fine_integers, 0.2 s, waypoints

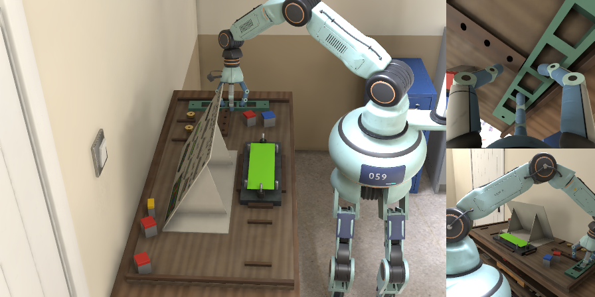R -263 -528 37, 25 1 -97, -97 -3 -25, 67, tips 0 -42 147, 36 21 147, -36 21 146. Base. Camera 1689 -372 1165, -82 -8 -56, -8 100 -3
-26317,-52844,3689,-21167,20506,-2661,6678,0,-4159,14680,3566,2089,14676,-3574,2060,14645,0,0,0

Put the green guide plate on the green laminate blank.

-26321,-52843,3438,-21236,20423,-2654,6695,0,-4165,14677,3580,2107,14680,-3566,2115,14646,-9,-2,0
